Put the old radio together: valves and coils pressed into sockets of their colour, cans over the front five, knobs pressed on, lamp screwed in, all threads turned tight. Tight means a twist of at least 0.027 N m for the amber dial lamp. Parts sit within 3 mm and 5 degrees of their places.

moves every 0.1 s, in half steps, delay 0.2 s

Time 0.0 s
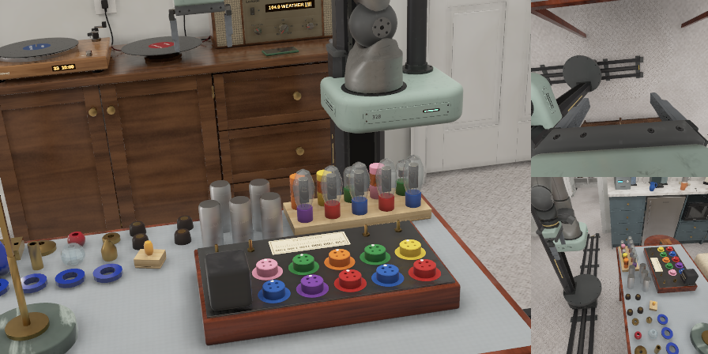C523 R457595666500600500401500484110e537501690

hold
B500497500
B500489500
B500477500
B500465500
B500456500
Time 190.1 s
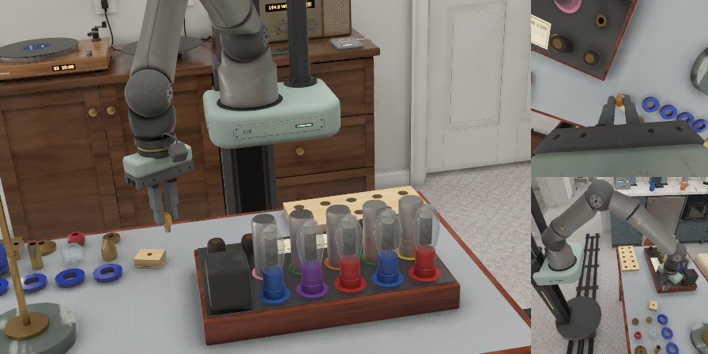C523 R449640536500600500424500435016e461535612

R560478448500464500500
R554480452500464500500
R549486456500466500500
R543506459500474500500
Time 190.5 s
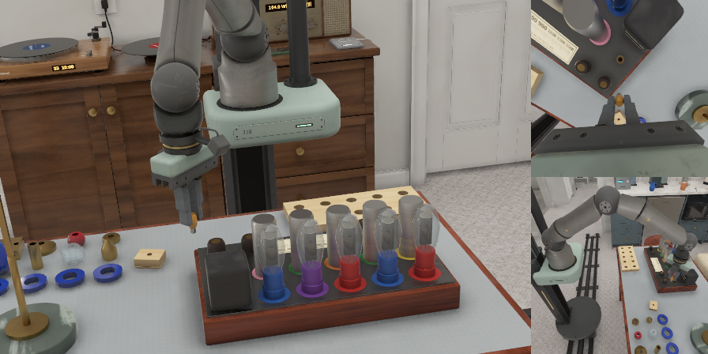C523 R462635524500600501444501417016e466540606

R537526467498480500500
R524542480
R511544491
R500534496500500500500
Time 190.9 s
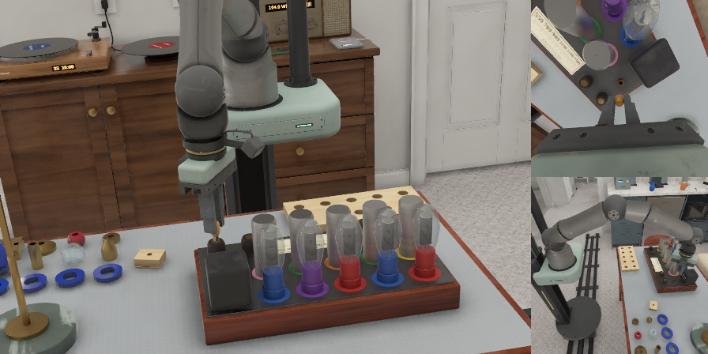C523 R472636515500600501463501407016e470549600

R498520500
hold
hold
hold
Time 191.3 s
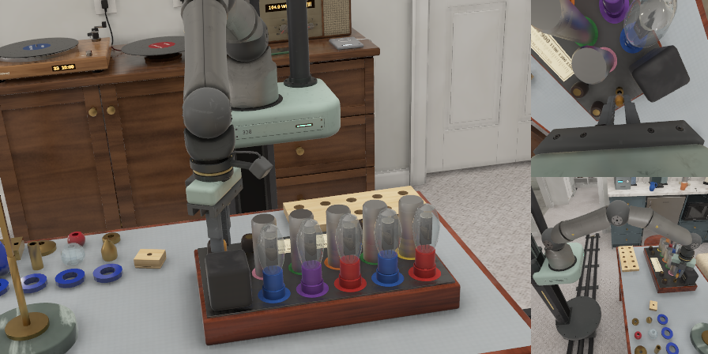C523 R473644514500600501464501407016e470553598

hold
hold
R500510500
R500522500
R500524500
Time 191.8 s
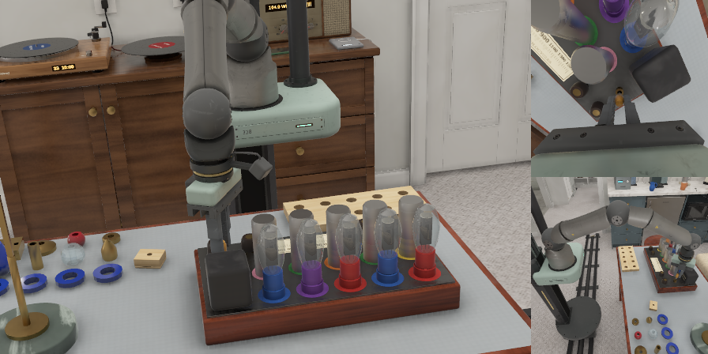C523 R473644514500600500464500407016e470553598

R500520500
hold
R500506500
hold
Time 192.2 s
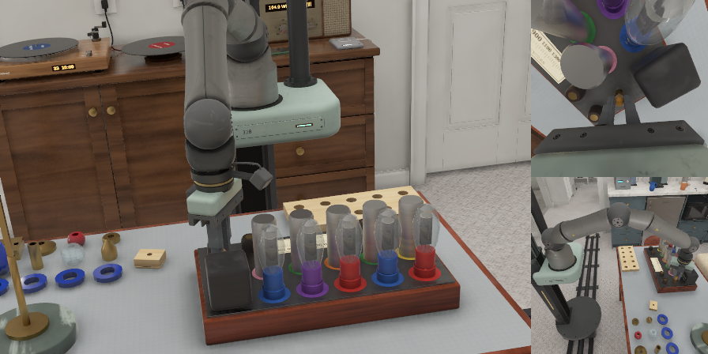C523 R473648514500600500464500407016e470555597

hold
R502506500500542500500
R502506500500586500500
R502506500500602500500
R500506500500604500500
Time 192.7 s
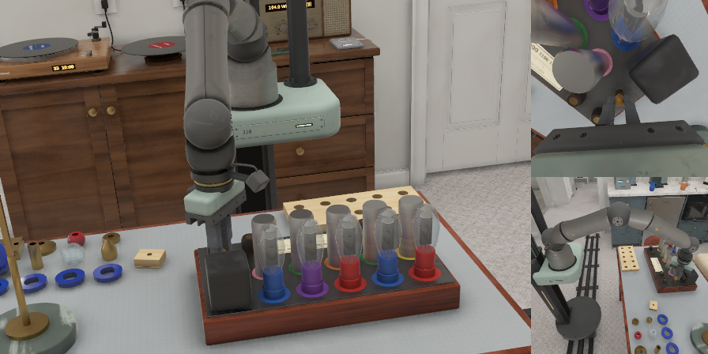C523 R473648514500600500445500417016e471555597

R500506500500604500500
R500506500500604500500
R500506500500604500500
R500506500500602500500
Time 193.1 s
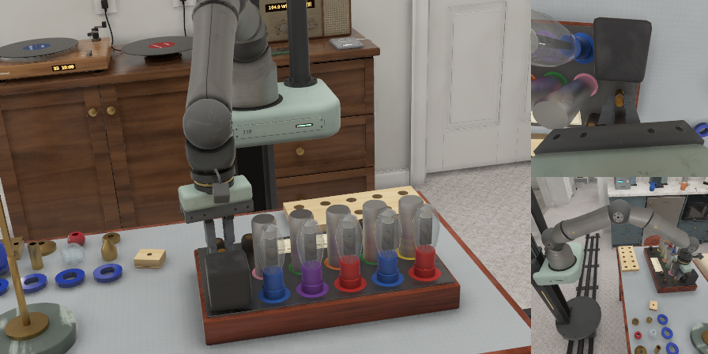C523 R473648514500600500402500480016e476554597

R500506500500602500500
R500506500502604500500
R500506500502604500500
R500504500500604502500
